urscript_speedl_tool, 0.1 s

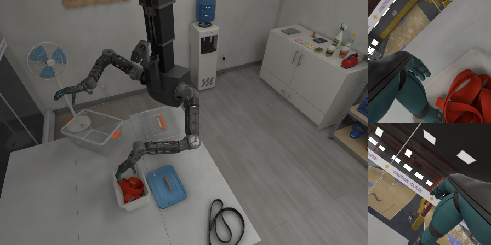R -881 968 1242, -59 74 -32, -64 -67 -38, 96, tips 15 -12 123, 21 106 124, 4 106 125, -13 107 122. L -389 1189 762, 1 99 -15, 91 5 41, 78, tips 15 0 124, 21 -94 125, 4 -93 125, -12 -94 121. Base. Camera 2159, -2 70 72, 100 3 0

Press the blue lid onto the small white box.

speedl(in_tool([0.000, 0.000, 0.000, 0.00, 0.00, 0.00]), a=5) # right
rq_move(0) # right
set_thumb([0.000, 0.000, 0.000]) # right
set_index([0.000, 0.000, 0.000]) # right
set_middle([0.000, 0.000, 0.000]) # right
set_ring([0.000, 0.000, 0.000]) # right
speedl(in_tool([0.000, 0.000, 0.000, 0.00, 0.00, 0.00]), a=5) # left
rq_move(48) # left
set_thumb([0.000, 0.000, 0.000]) # left
set_index([0.000, 0.000, 0.000]) # left
set_middle([0.000, 0.000, 0.000]) # left
set_ring([0.000, 0.000, 0.000]) # left
set_base([0.000, 0.000, 0.01])
